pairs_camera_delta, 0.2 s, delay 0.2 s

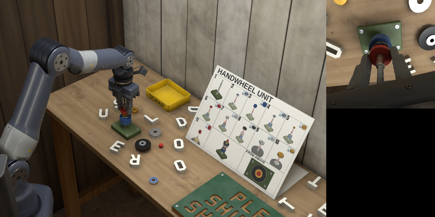R -141 0 1993, 0 79 61, 77 39 -50, 34. Base. Camera 2153, 0 -79 -61

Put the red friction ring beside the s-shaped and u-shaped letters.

position x=+1 y=-50 z=-38 rotation rx=+0.1 ry=+0.1 rz=-0.1 grip=-34 | base forward=+0 left=+0 turn_left=+0.0
